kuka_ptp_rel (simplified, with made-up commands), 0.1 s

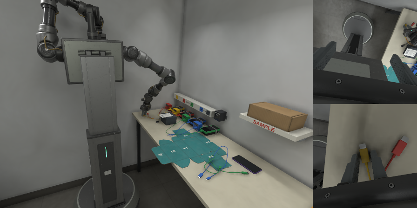R joints -12 65 -40 102 -22 -27 60, 285 -445 16, 28 12 -95, 40 -92 0, 24. L joints 162 -3 -103 112 -31 57 -130, 260 -59 639, 0 0 -100, 0 -100 0, 110. Torso joints 912. Base. Camera -1141 95 653, 85 -41 -32, -42 -91 3

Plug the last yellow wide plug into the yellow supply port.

R: PTP_REL {A1 0.09, A2 -0.04, A3 0.01, A4 -0.13, A5 -0.11, A6 0.09, A7 0.01}
L: PTP_REL {A1 -0.05, A2 -0.10, A3 -0.10, A4 -0.16, A5 -0.01, A6 0.04, A7 -0.12}
